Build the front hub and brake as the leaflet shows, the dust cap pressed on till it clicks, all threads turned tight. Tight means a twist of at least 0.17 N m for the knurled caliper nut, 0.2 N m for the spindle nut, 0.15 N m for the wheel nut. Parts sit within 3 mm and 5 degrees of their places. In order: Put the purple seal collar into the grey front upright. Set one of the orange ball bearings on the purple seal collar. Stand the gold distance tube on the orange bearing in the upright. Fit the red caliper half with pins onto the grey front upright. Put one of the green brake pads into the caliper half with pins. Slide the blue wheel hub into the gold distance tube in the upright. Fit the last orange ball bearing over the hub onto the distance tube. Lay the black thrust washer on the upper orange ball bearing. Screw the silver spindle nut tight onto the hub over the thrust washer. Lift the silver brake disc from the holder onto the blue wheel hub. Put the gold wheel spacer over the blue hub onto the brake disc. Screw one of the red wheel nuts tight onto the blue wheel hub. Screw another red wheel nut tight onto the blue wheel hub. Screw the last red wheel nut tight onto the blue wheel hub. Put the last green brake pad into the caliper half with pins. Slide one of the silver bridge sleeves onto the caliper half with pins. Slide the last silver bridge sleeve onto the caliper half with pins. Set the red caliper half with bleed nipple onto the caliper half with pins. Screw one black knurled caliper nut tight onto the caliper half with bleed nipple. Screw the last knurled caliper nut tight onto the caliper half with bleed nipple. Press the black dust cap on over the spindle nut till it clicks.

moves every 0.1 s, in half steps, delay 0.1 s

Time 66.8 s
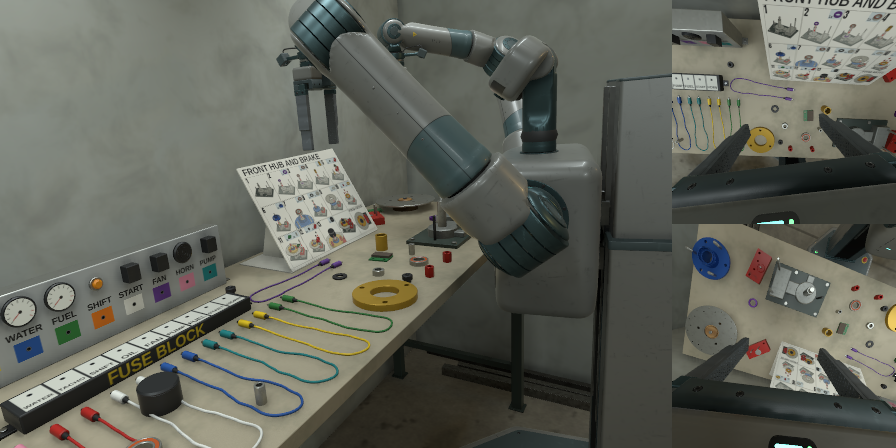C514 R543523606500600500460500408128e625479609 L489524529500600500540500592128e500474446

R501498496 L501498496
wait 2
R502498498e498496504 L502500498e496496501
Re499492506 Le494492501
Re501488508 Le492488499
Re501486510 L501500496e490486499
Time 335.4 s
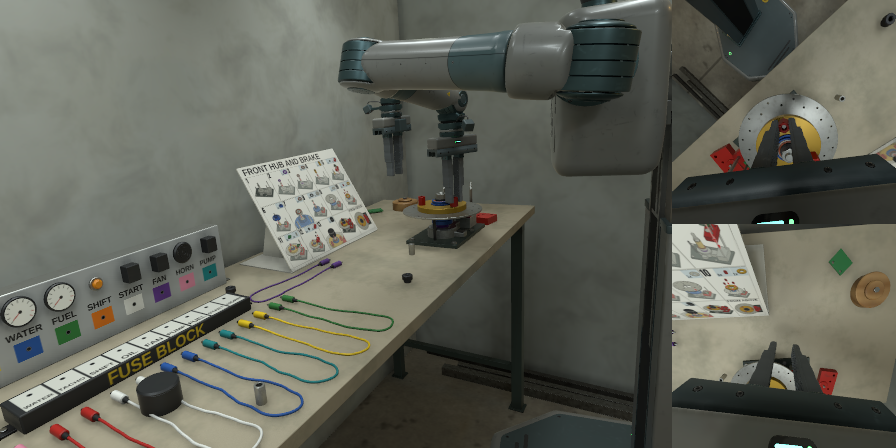C514 R541558616500600500573500569028e618483650 L574572564500600500408500460018e517483505

L500498498500606500500
L500500498500624500500
L502500498500628500500
L502500498500630500500
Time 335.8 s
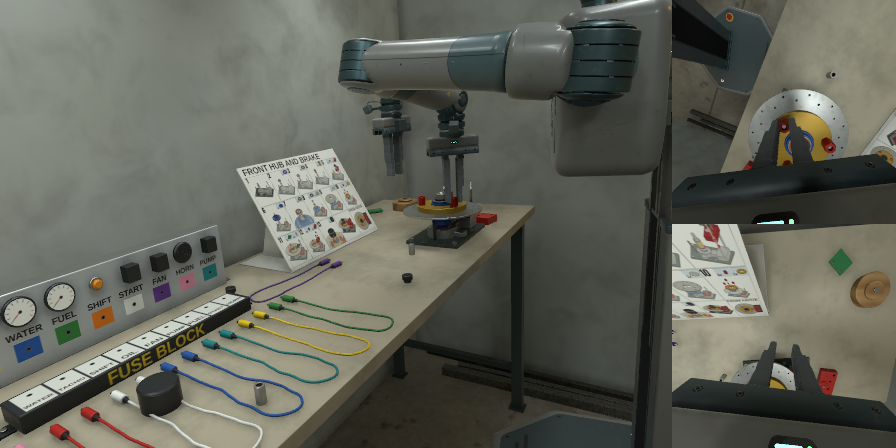C514 R541558616500600500573500569028e618483650 L573572564500600500401500512018e517483505

L502500498500630500500
L502500498500630500500
L502500498500630500500
L502500498500630500500e502504502
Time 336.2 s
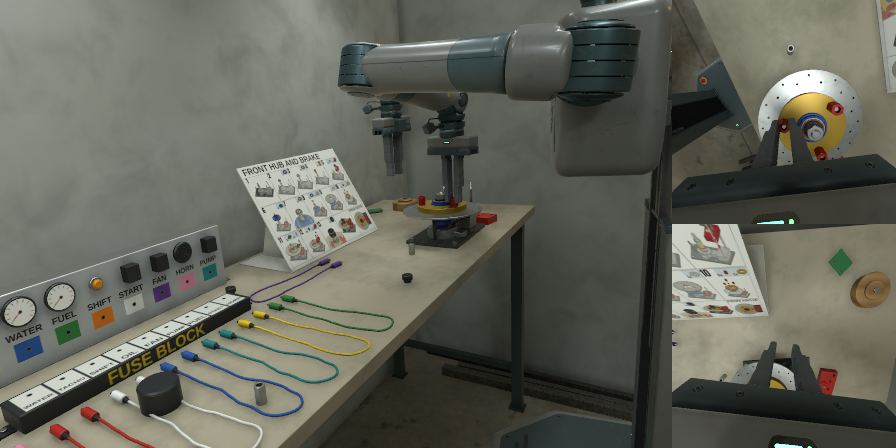C514 R541558616500600500573500569028e618483650 L573572564500600500439500579018e517485505

L502500496500632500500
L502500496500632500500
L502500496500630500500
L502500496500630500500
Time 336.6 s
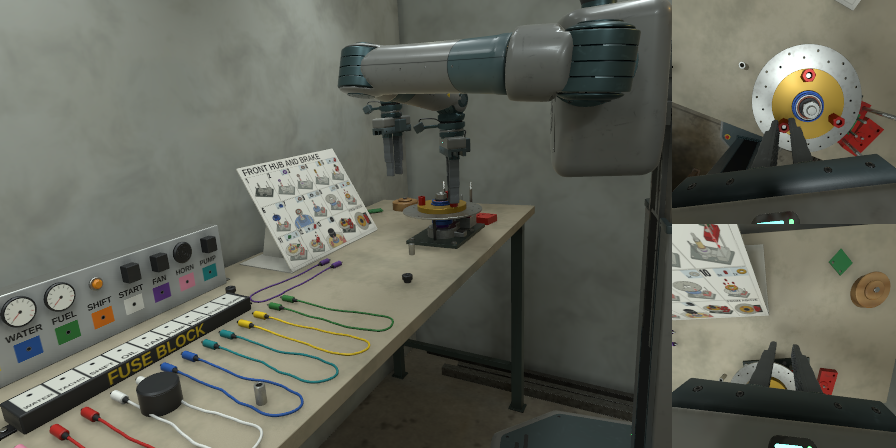C514 R541558616500600500573500569028e618483650 L573572564500600500515500599018e516485505

L502500496500622500500
L502500496500608500500
L502500496500594500500
L502500496500588500500
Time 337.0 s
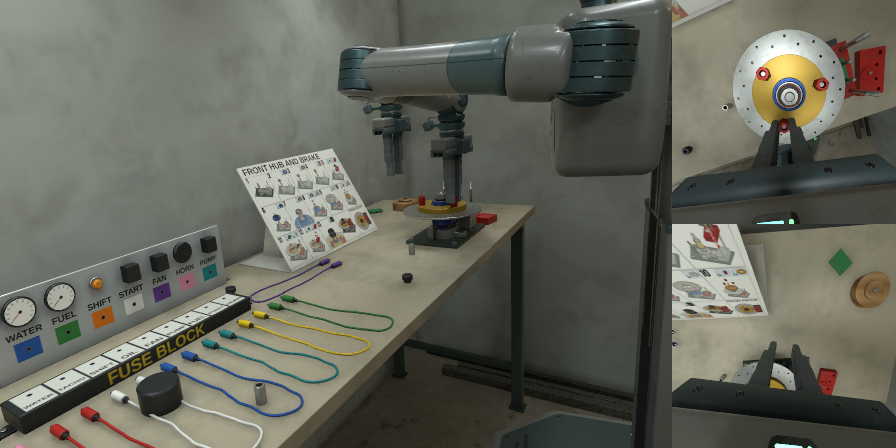C514 R541558616500600500573500569028e618483650 L573572564500600500573500568018e516487505

L502500496500586500500
L502500496500586500500
L502500496500570500500
L502500496500544500500
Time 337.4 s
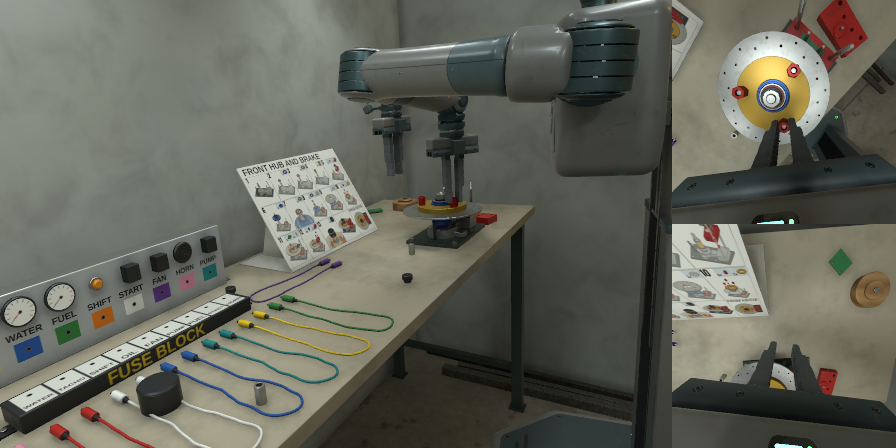C514 R541558616500600500573500569028e618483650 L574572564500600500599500515018e516487504

hold
hold
hold
L502500498500504500510
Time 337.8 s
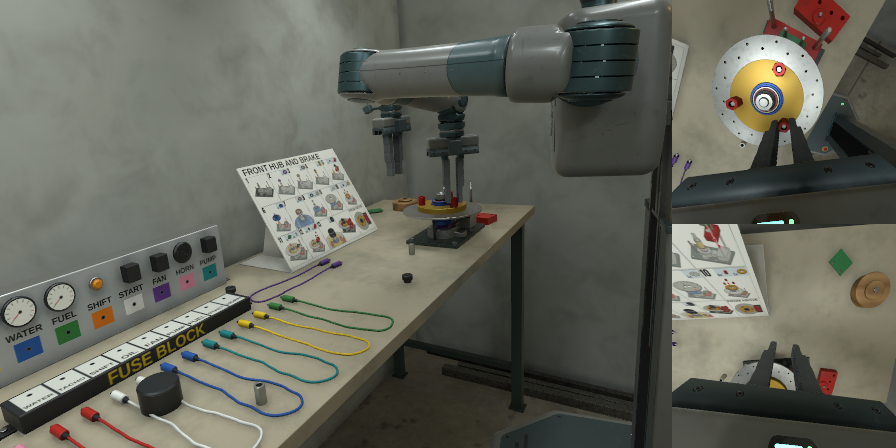C514 R541558616500600500573500569028e618483650 L573572564500600500600500497019e516488504

L502500498500504500509
hold
hold
L501498496
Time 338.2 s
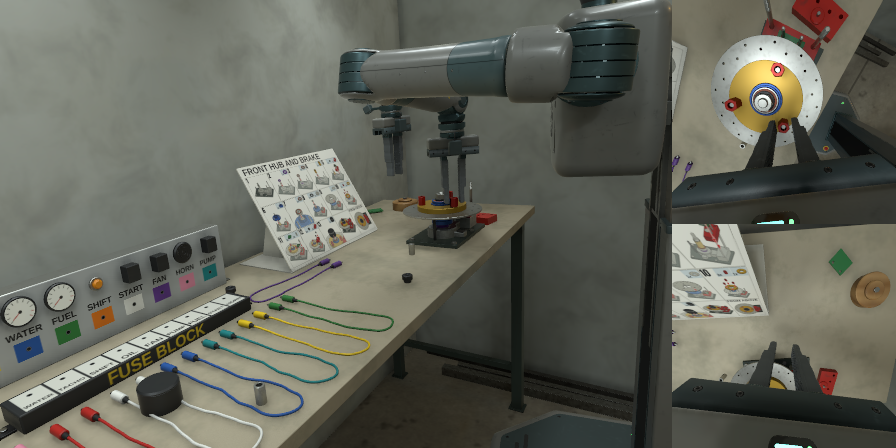C514 R541558616500600500573500569028e618483650 L574573564500600500600500496028e516488505

hold
hold
hold
R498500516500506500540 L501478496
R493500537500512500540 L495458489e497468492
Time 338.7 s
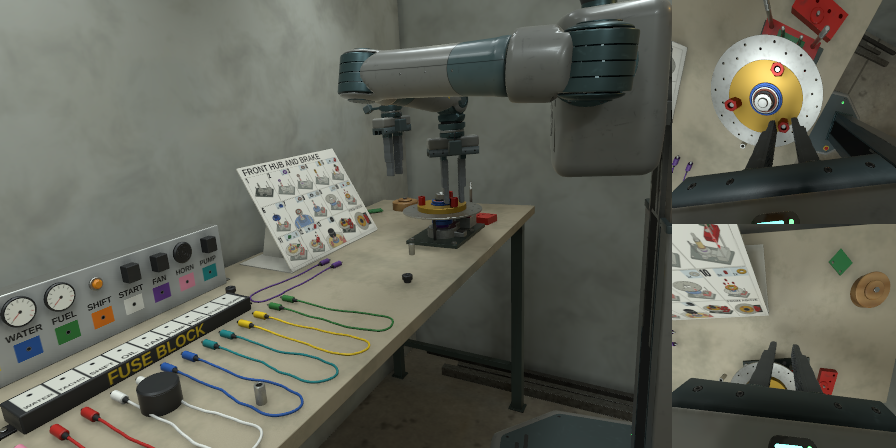C514 R541558616500600500573500569028e618483650 L574573564500600500600500495028e516488504

R485502567500520500533 L478444465500496500500
R480504590500526502500 L460446436500494500500
R476506608500530502500 L443460410500492500500
R475506616502534500500e496506499 L433476393500492500500
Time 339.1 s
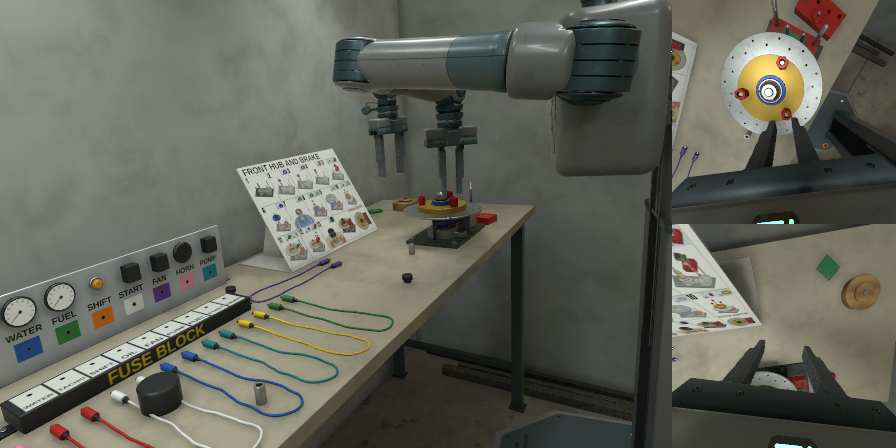C514 R538559626500600499580500561070e619484651 L570565559500600500600500497028e513481499

R475504620502534500500e486502496 L428486386498490500500
R474504622502534500500 L426490384498490500500
R474504624502534500500 L426490384498490500500
R474506624502534500500 L426490384498490500500e459492364
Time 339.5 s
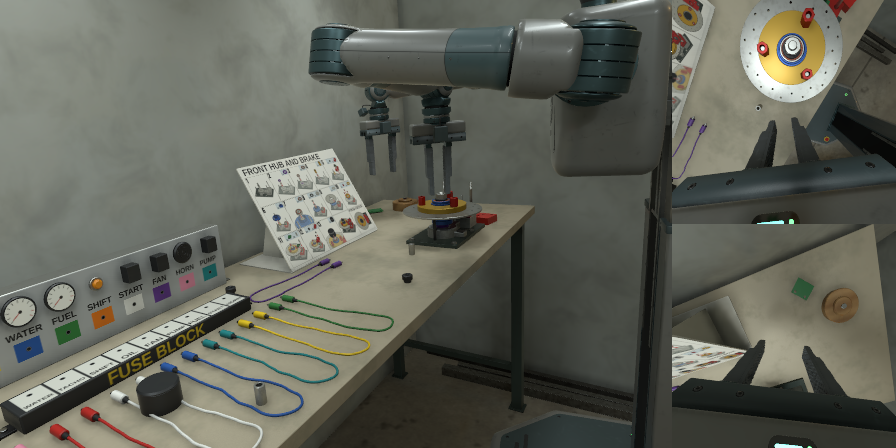C514 R533560647500600499590500543070e618485650 L558561540500600501600500503028e502478478

R475506618502534500500 L426490386498490500500
R476504606502532500500 L426490386498490500500
R481502586504524501500 L426490384498492502500
R488502563504518501500 L428490384498490502500e491498346
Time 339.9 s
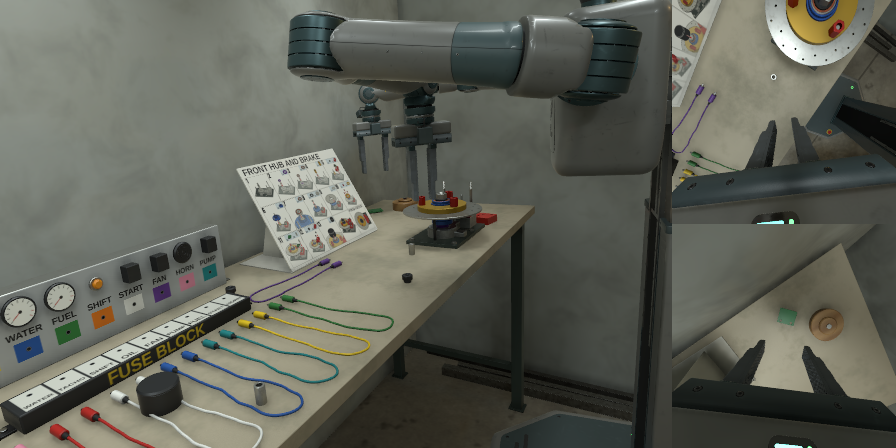C514 R529561669500600498597500523070e611487648 L545560520500600500600500509028e495477452

R494500533 L431490388500490500500e503498347
L436490397500492500500
R500496500 L448492417500494500500
L461494439498494502500
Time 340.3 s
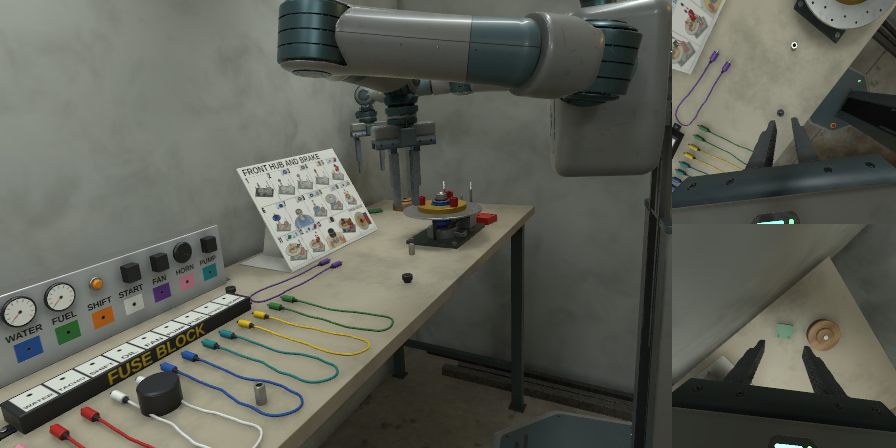C514 R527562677500600499599500516070e606488646 L532558501500600501599500515028e496477425

L478496465
L490498485
hold
hold
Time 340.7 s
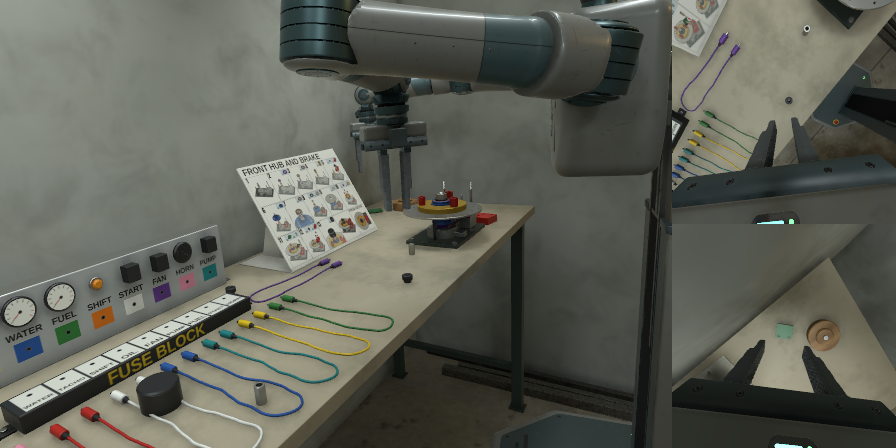C514 R527562677500600500599500516070e606488646 L527557493500600500599500517028e497478414

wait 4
R501496496
hold
hold
R504514497500502502500
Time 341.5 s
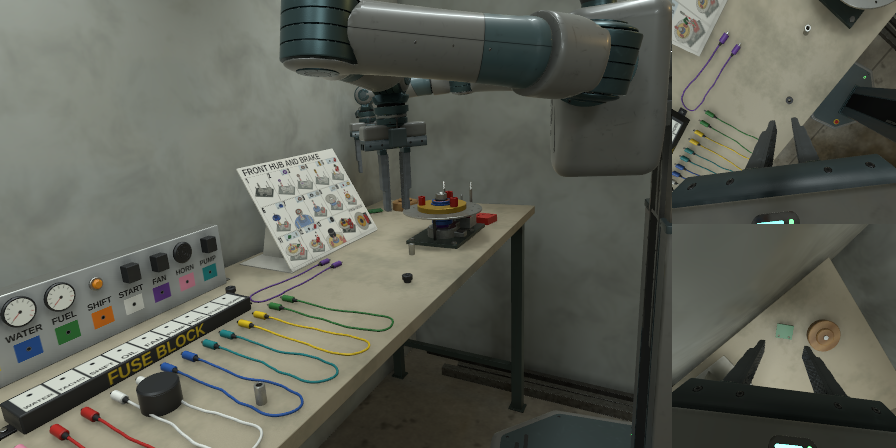C514 R526562677500600500599500516070e606488646 L527558493499600500599501517028e497478414

R507532495
R506556497
R504570497 L502498498
R502578498
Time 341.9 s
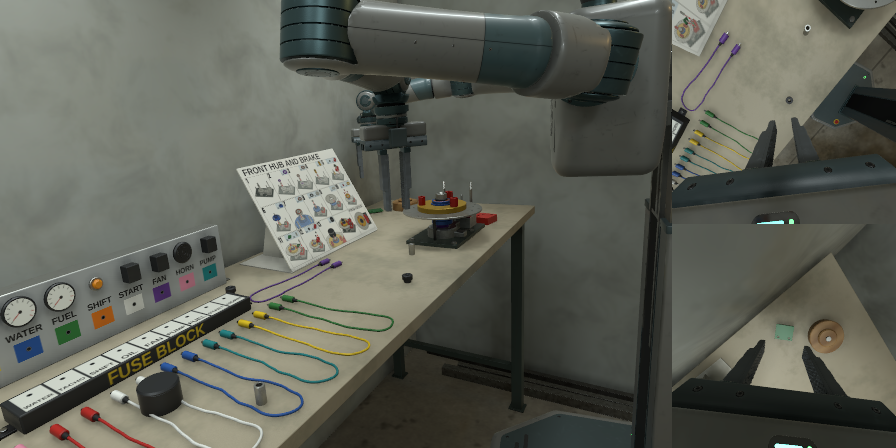C514 R527569677499600500599501515070e607490647 L527557493499600500599501517028e497478414

R502582496
R501580496
R501580496
R500580498
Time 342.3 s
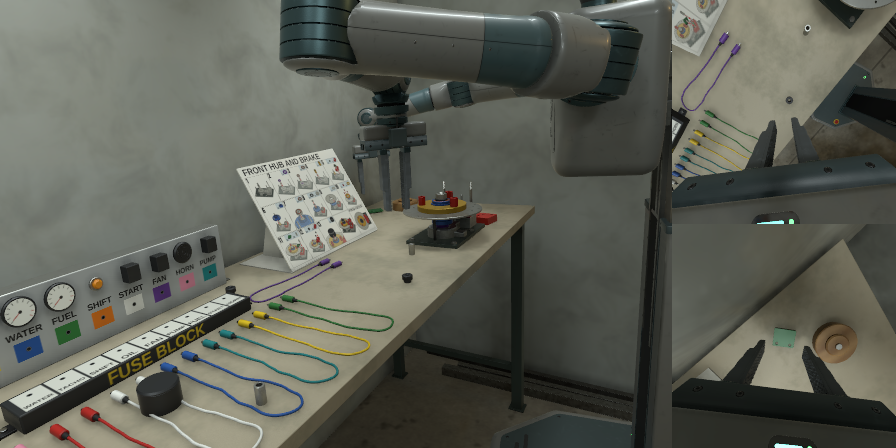C514 R527584677500600499599500515070e606498646 L527557493499600500599501517028e497478414

R502578498
R502566498
R502550496
R500528498
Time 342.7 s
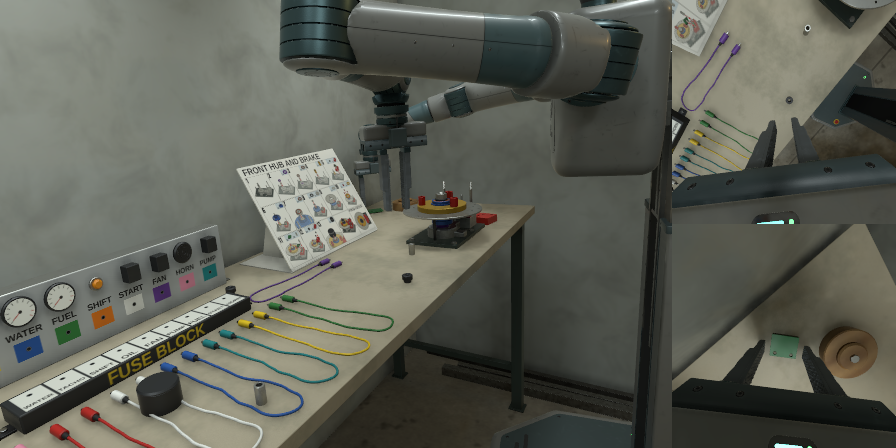C514 R527597677500600499599501515070e603505644 L527557493499600500599501517028e497478414

hold
R500500498
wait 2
R502496496500500500460
R502496496500500500460
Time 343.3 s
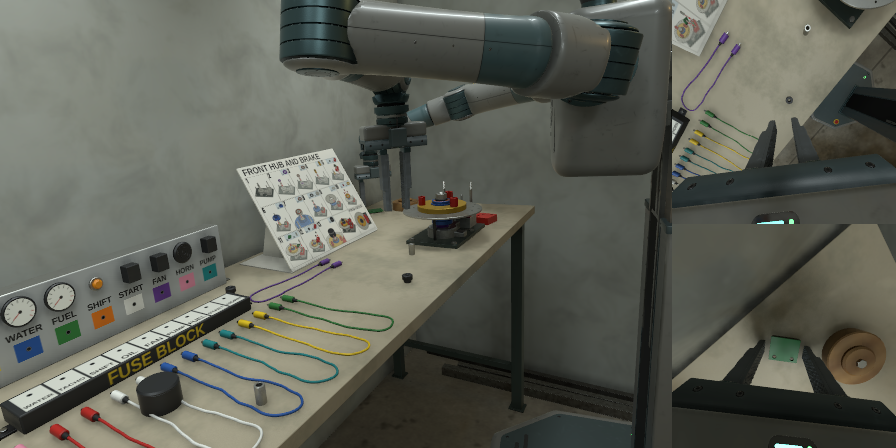C514 R527600677499600500599501515070e603508644 L527557493499600500599501517028e497478414

R502496498500500500460
R502496498502500500490
R500486498502500500490
R500466498500500500490
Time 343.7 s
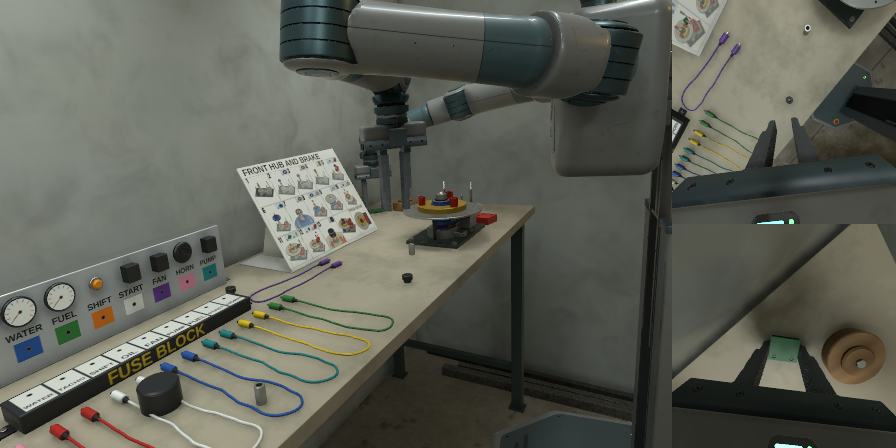C514 R527600677499600500599501515051e603508644 L527557493500600500599501517028e497478414

R502438496
R505408493500498500500
R517398476500482500500e532442518
R535408450500458500500e555440525
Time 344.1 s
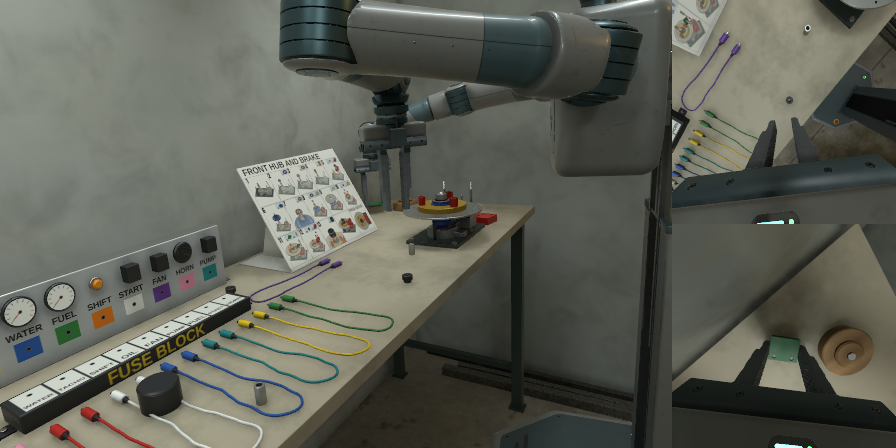C514 R527591677499600500599501515051e605503645 L527558493500600500599501517028e497478414

R552430426500438498500e571456525
R562448411500426498500e575470526
R567460404498420498500e574478521 Le500504502
R567466402498418498500
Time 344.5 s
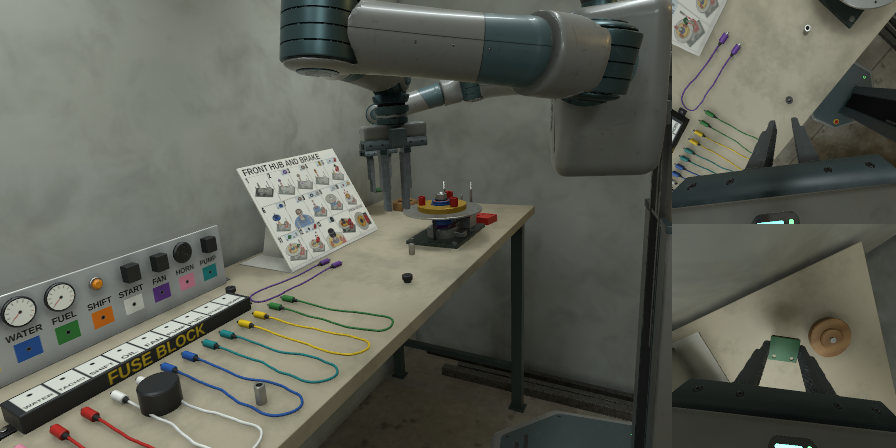C514 R534578666499600501589500545051e618494651 L527557493500600500599500517028e497478414

R567468402498418498500
R567466402498418498500
R565466401498418500500
R565466401498418498500
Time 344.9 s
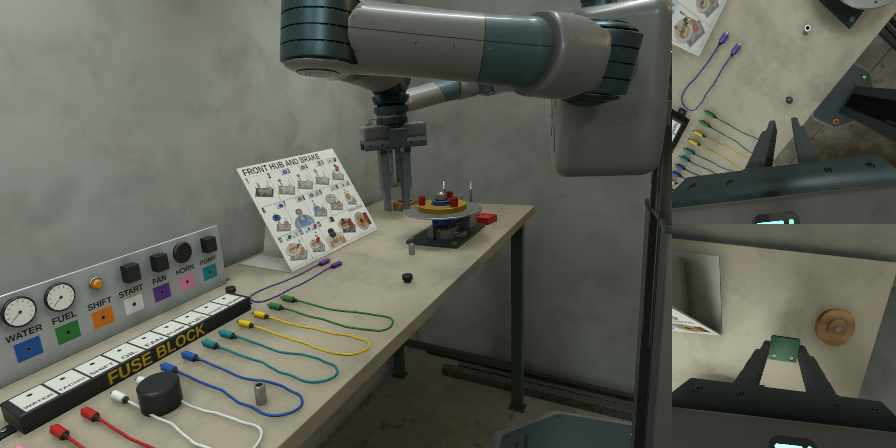C514 R546572649499600501556499583051e631490654 L527557493500600500599500517028e497478414

R565466401498418498500
R565466401498418498500e532484502
R567468402498416498500
R567466402498416498500
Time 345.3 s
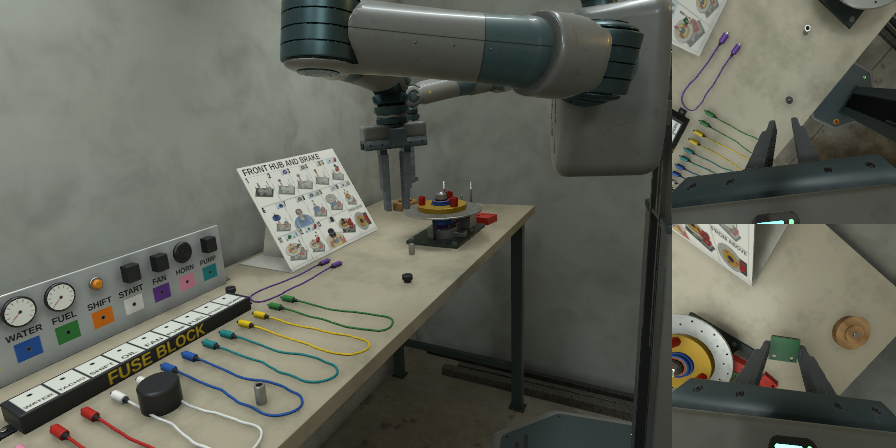C514 R558566633499600501509499600051e639489655 L527557493500600500599501517028e497478414

R567470404498418498500
R565476403498418498500
R565484401498418498500
R565492401498418498500
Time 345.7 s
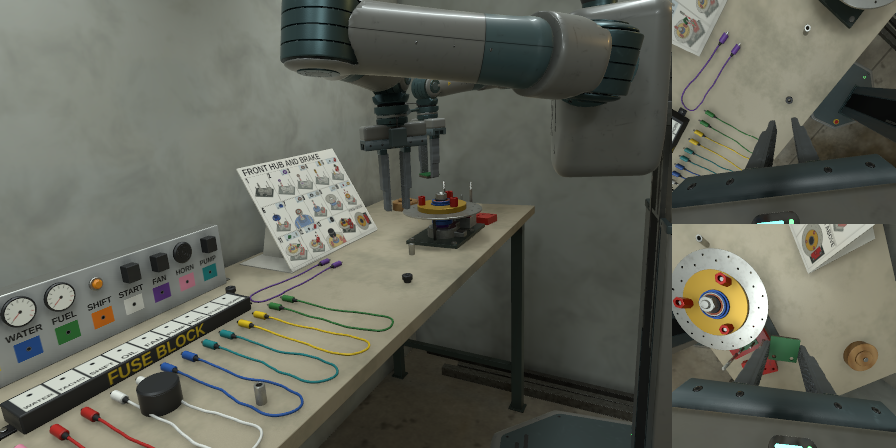C514 R569561616499600501460499592051e644487655 L527557493500600500599501517028e497478414

R560512411498426498500e492502501
R549538428498438498500e484510500
R535556450498458500500e482520498
R518560472498478500500e488526500
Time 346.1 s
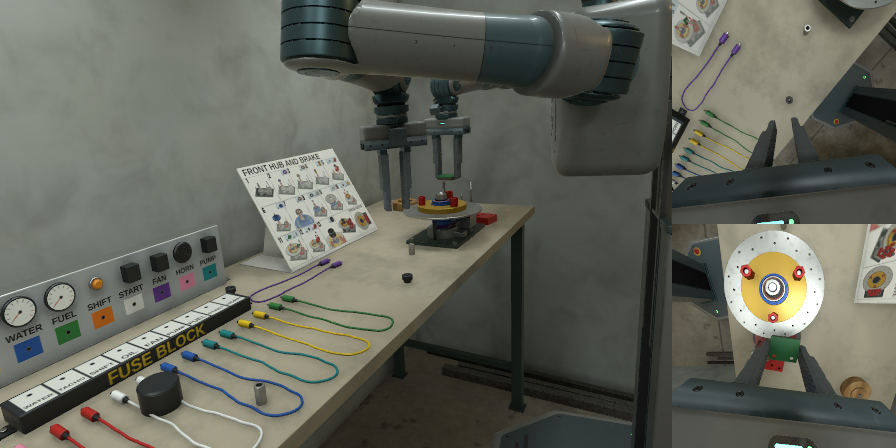C514 R580563601500600501423499564051e644487655 L527557493499600500599501517028e497478414

R507546489
hold
hold
R502498496
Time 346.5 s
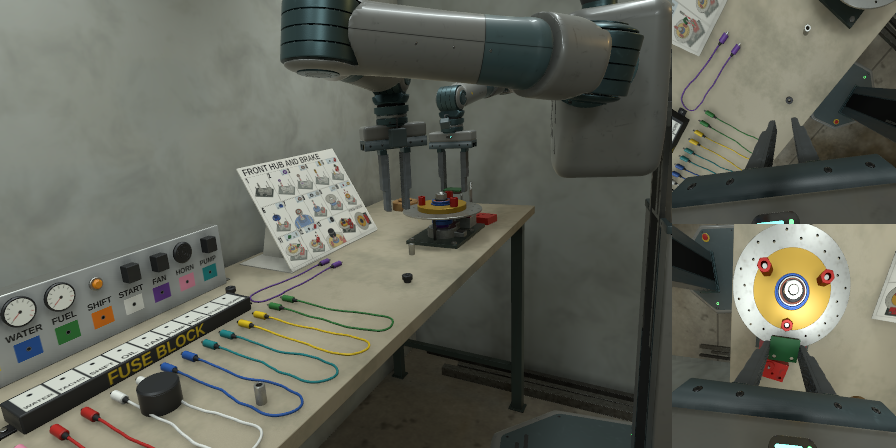C514 R582572598500600500418500557051e643491655 L527558493500600500599501517028e497478414

hold
hold
R502506500500498500500
R502514500
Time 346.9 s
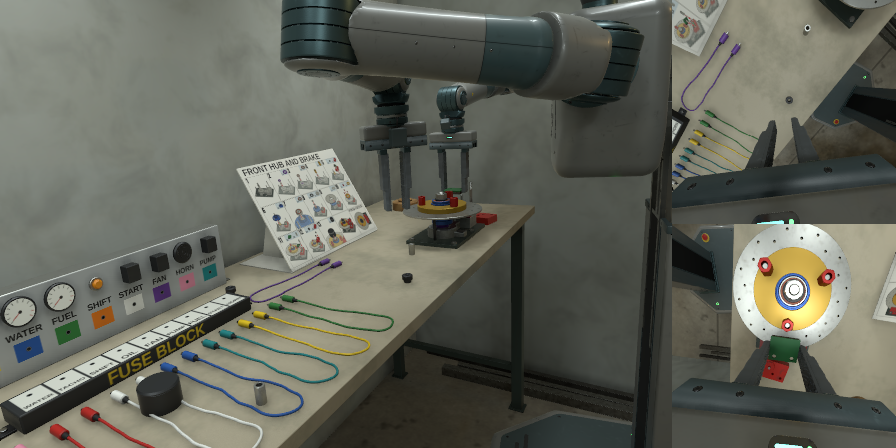C514 R582572597500600500418500557051e643491655 L527557493499600500599501517028e497478414

R502520500
R502522498
R502524498
R502522498
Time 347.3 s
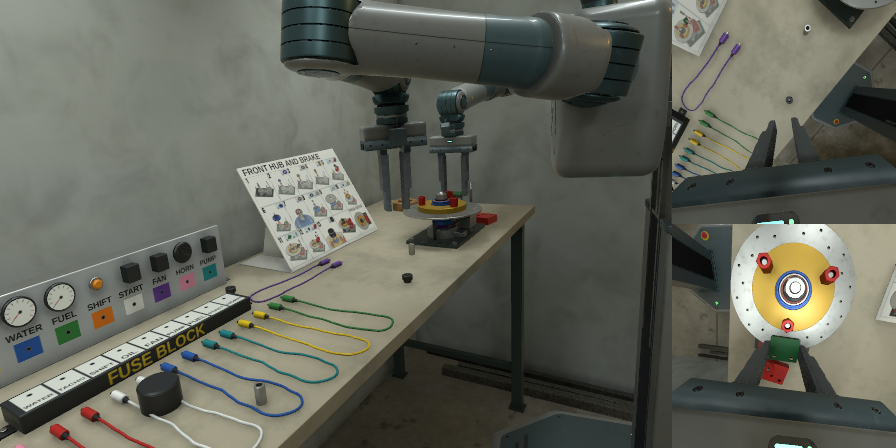C514 R582575598500600500417500556051e643493655 L527557493500600500599501517028e497478414

R500514498
hold
hold
hold
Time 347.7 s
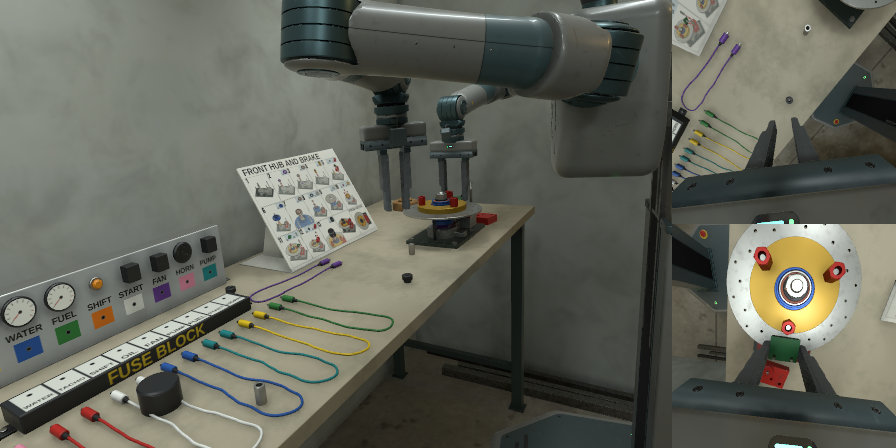C514 R582578598500600500417500556051e642494655 L527557493500600500599501517028e497478414

R502498498500500500511
hold
hold
hold
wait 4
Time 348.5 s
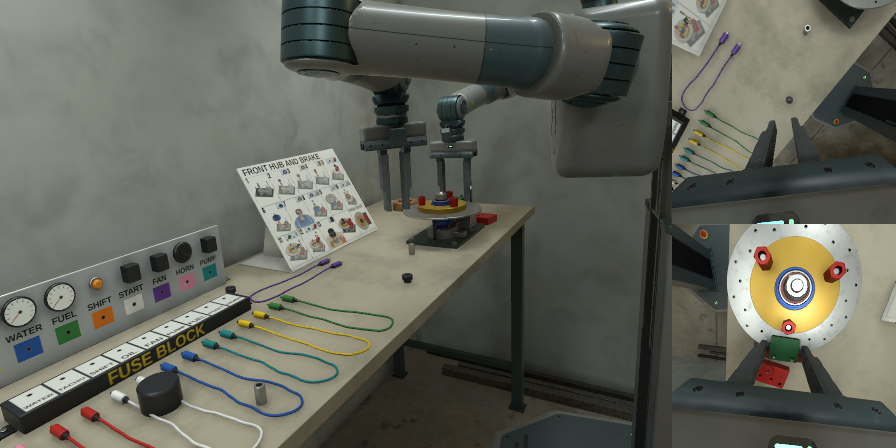C514 R582578598500600500417500556062e642494655 L527557493500600500599501517028e497478414

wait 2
R500480498
R500458498
R500428498
R497410492502496500500e496454499
R476416467500486500500
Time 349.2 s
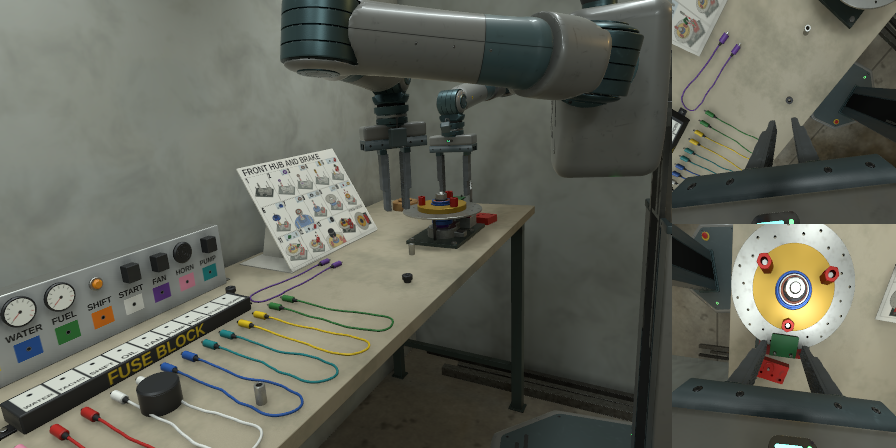C514 R582572598500600500417500556062e643492655 L527557493500600500599501517028e497478414

R453438440500474500500
R434470417500466500500
R425494406500460500500
R424508400500458500500e346490458
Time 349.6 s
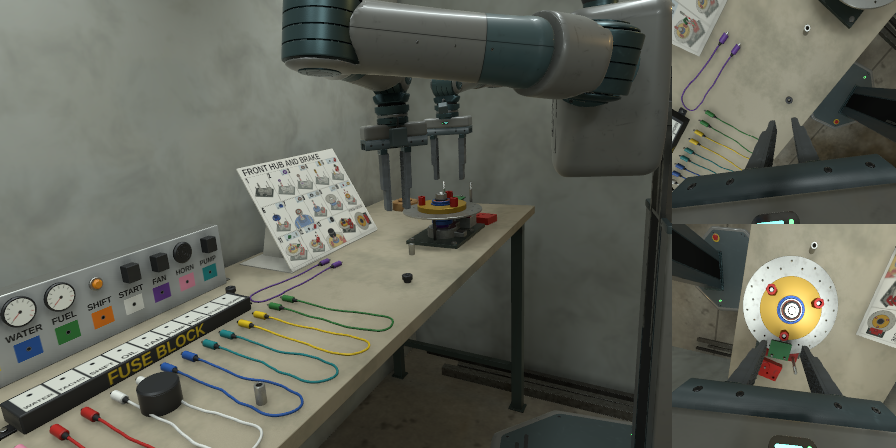C514 R575561589500600500411500545062e630485653 L527557493499600500599501517028e497478414

R424512400500458500500e348494446
R424516400500458500500e354500439
R424524402500458502500e365508433
R424530404500458502500
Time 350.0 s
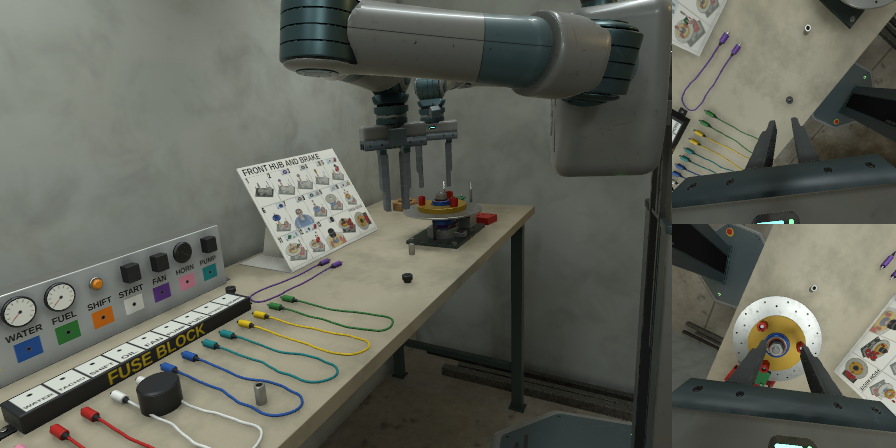C514 R563562574500600501403500524062e603483644 L527557493499600500599501517028e497478414

R425536406500460502500
R431538411498462502500
R438540420498466502500
R451532437500472502500
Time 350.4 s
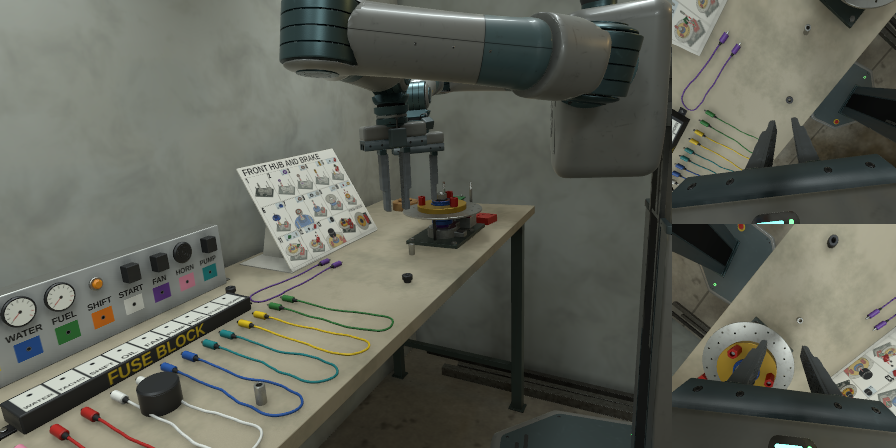C514 R548569555500600501400500495062e582487631 L527558492499600500599501517028e497478414

R466524453500480502500
R481512473
hold
hold
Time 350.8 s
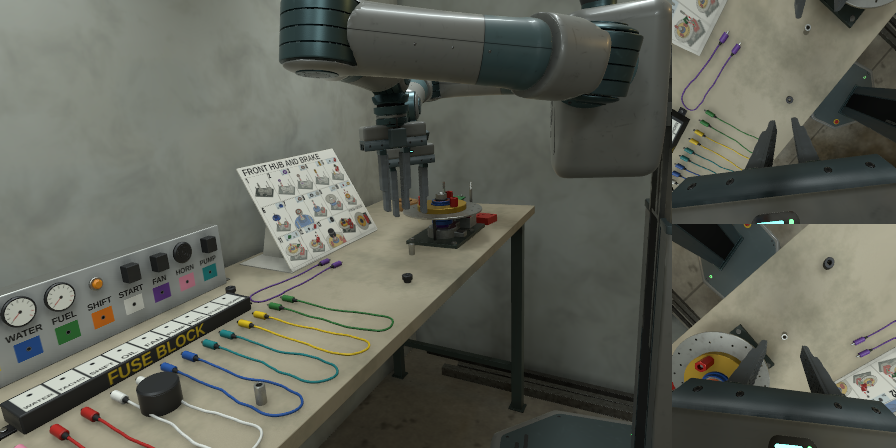C514 R541574545500600501402500481062e572491622 L527558492500600500599501517028e497478414

hold
R502498500500500500500
R502502500500500500472
R502514502
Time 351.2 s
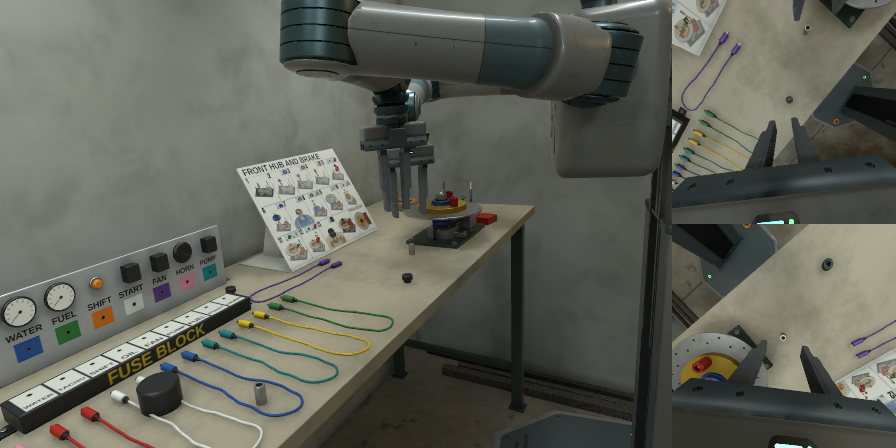C514 R540574545500600500402500481062e572491622 L527557492500600500599501517028e497478414

R503532504
R503552504e498530500
R504566502
R502574502
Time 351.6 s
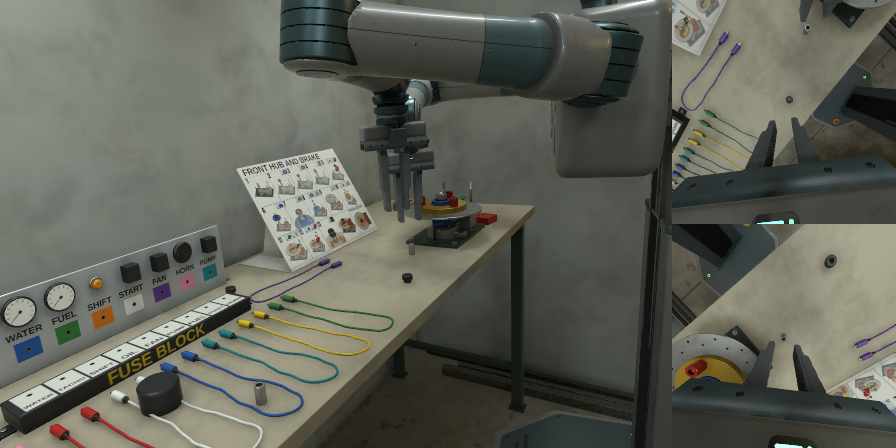C514 R540579546500600500402500481034e572494622 L527558492500600500599500517028e497478414

R502574500
R502566500500498500500
R502550500
R502528500
